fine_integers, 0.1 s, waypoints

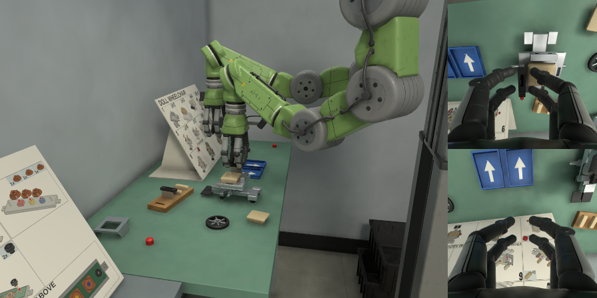R 543 -178 945, 0 -1 -100, -3 100 -1, 22, tips 18 -19 146, 18 19 147, -18 19 147, -18 -19 146. L 428 -37 895, 1 -1 -100, -1 100 -1, 23, tips 19 20 147, 18 -20 147, -18 -20 147, -18 19 146. Base. Camera 119 918 1245, 32 -90 -29, -94 -34 -1
54304,-17821,94503,480,-31405,80,2233,1841,-1940,14621,1842,1893,14668,-1842,1949,14660,-1842,-1890,14648,42799,-3749,89496,-220,31346,-176,2345,1855,1965,14660,1842,-1981,14656,-1842,-1970,14705,-1842,1924,14610,0,0,0

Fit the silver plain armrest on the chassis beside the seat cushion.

55449,-9529,94139,609,-31405,83,2244,1841,-1978,14717,1842,1938,14617,-1842,1902,14623,-1842,-1931,14597,42693,-2174,93289,-233,31407,-84,2447,1855,1962,14665,1842,-2067,14635,-1842,-1950,14650,-1842,1935,14605,-44,-26,-2
